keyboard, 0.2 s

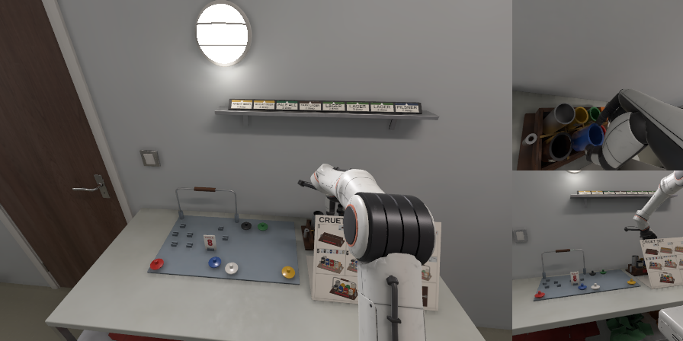R 343 642 707, 11 99 -11, 71 0 70, 27, tips 22 34 176, 21 100 178, 9 64 89, -14 60 80, -31 60 72. Base. Camera 785, 0 49 87, 100 0 0

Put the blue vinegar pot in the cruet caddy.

> a1 f7 x16
